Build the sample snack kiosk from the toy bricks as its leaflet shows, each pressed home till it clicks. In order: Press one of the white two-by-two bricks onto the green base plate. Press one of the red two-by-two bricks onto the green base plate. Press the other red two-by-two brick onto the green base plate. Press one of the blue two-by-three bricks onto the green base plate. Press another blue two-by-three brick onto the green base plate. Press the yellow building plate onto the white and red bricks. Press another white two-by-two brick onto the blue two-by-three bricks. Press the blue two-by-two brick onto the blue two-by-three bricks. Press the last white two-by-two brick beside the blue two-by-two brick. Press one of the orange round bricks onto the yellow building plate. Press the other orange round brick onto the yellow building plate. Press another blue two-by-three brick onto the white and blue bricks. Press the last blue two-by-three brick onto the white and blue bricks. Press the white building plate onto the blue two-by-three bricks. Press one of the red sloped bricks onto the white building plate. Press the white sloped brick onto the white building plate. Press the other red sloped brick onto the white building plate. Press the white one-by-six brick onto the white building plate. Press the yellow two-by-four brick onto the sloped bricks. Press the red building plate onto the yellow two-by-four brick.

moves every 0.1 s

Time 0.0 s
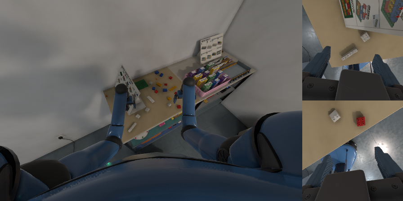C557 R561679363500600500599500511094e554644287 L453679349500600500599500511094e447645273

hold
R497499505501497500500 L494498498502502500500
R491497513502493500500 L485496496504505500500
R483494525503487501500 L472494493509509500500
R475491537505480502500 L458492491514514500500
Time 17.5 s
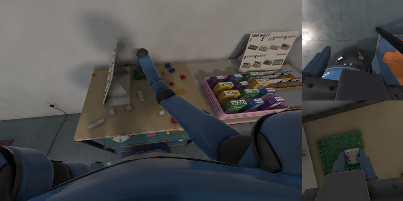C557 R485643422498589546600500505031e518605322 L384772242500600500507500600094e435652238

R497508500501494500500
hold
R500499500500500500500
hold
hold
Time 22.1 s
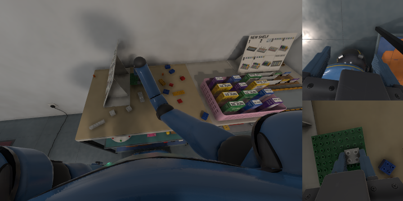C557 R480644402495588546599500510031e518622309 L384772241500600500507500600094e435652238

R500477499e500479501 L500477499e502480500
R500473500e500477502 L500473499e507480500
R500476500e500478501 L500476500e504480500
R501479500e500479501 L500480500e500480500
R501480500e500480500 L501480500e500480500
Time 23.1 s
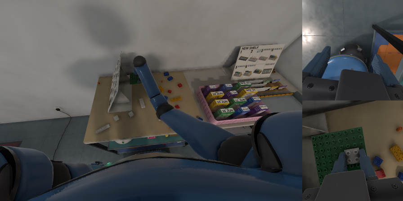C557 R480643402495588546599500510031e518621310 L384770242500600500507500600094e437652238

R500478500e500479500 L500479500e500480500
R500479500e500480500 L500479500e500480500
R500480499e500480500 L500480500e500480500
R500481499e501480500 L500481500e498480500
R500481500e501480500 L500481500e498479500
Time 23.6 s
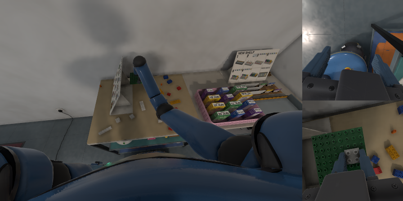C557 R480643402495588546599500510031e518622310 L384770242500600500507500600094e437653238

R500480500e500479500 L500480500e499479500
R500478500e500479500 L500479500e500479500
R500480500e501480500 L500480500e498479500
R501485499e501481499 L501485499e493479500
R501491499e501487499 L500491499e493485500
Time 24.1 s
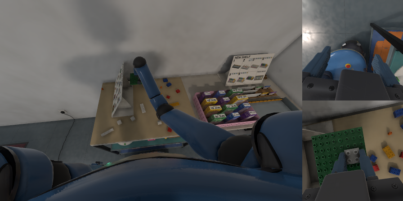C557 R480644402495588546599500510031e518622309 L384771241500600500507500600094e436652238

R500495500 L499496500
hold
hold
L501499500
hold
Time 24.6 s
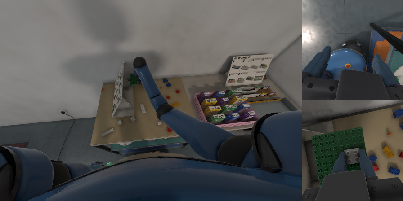C557 R480645402495588546599500510031e518622309 L384772241500600500507500600094e435651238

R500499498
R502504492
R505511483
R509519472
R511524462
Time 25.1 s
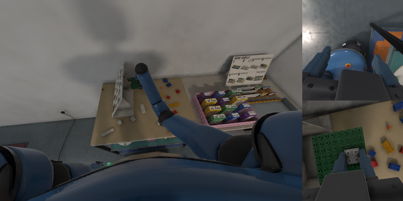C557 R482649395495588547599500510031e521628303 L384772241500600500507500600094e435651238

R513527457
R513528456
R513529456
R513529457
R513529457
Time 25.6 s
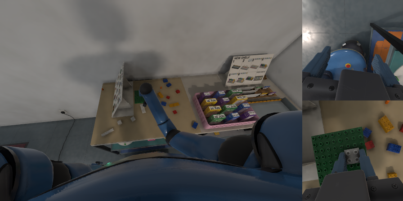C557 R490666369495588547599500510031e531644281 L384772242500600500507500600094e435652238

R513529457
R513529456
R513529456
R513529456
R513528457
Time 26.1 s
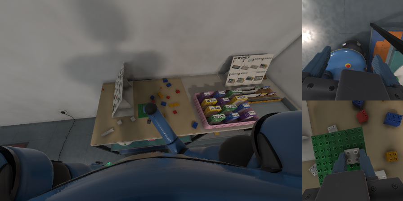C557 R496681347495588547599500510031e545651258 L384772242500600500507500600094e435652239

R512528458
R512527460
R510521468
R506513478
R503506489
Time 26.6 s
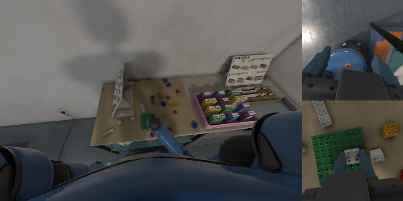C557 R501693328495588547599500510031e558651243 L384772242500600500507500600094e435652239

hold
hold
hold
R500500500
R500501500
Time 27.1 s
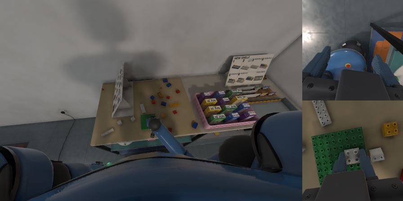C557 R502694327495588546599500510031e558651242 L384772242500600500507500600094e435652238

R500507500
R500513500
R500513500
R500511500
R500509500
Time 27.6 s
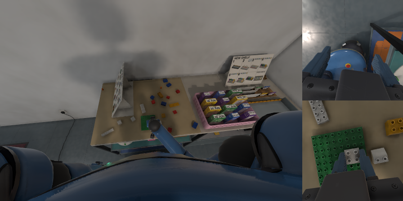C557 R502700327495588546599500510031e559651242 L384772241500600500507500600094e435652238

R500508500
hold
hold
R500500500
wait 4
R500501500
hold
hold
R500500500
hold
hold
hold
R500500500500500500514
hold
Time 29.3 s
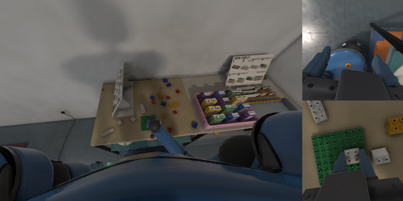C557 R501702328495588547599500510031e559651242 L384772242500600500507500600094e435652239

hold
hold
hold
hold
R500491500500499500510
R502482502
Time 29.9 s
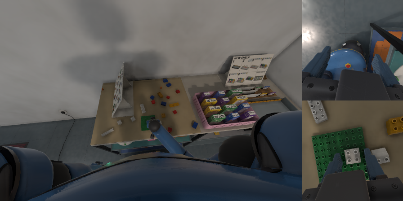C557 R501701327495588546599500510051e559651242 L384772242500600500507500600094e435652238

R507475509500498500500
R514473518500497500500
R522477528500496500500
R528484536500496500500
R531489541500496500500
